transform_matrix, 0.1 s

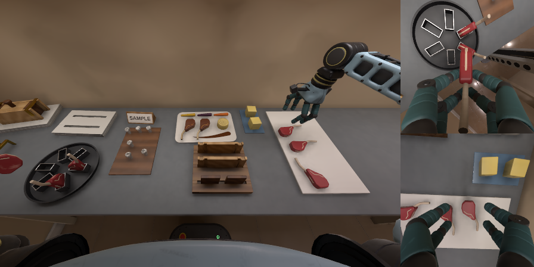R 530 -382 150, 1 8 -100, 100 6 1, 59, tips 18 -38 131, 19 37 131, -19 38 131, -19 -38 131. L 270 583 207, -11 -29 -95, -47 -83 31, 16, tips 19 14 130, 19 -18 131, -19 -5 130, -19 6 130. Base. Head 0 52. Camera 128 1 529, 62 0 -79, 0 -100 0
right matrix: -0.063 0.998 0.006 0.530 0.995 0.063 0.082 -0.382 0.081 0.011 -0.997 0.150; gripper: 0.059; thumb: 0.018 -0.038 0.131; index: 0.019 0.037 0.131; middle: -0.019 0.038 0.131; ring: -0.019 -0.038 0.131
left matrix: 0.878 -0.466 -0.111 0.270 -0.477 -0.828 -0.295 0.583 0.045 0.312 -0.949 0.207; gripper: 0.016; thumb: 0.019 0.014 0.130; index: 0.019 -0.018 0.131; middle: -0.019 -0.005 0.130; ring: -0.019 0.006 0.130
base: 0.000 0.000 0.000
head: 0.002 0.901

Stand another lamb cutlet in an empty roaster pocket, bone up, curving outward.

right matrix: -0.081 0.997 0.004 0.541 0.997 0.081 0.003 -0.408 0.002 0.004 -1.000 0.117; index: 0.019 0.038 0.131; middle: -0.019 0.039 0.131
left matrix: 0.873 -0.476 -0.112 0.265 -0.487 -0.829 -0.275 0.602 0.039 0.295 -0.955 0.161; gripper: 0.001; thumb: 0.019 0.005 0.126; index: 0.019 -0.003 0.125; middle: -0.019 0.008 0.123; ring: -0.019 -0.008 0.123
head: 0.005 0.902
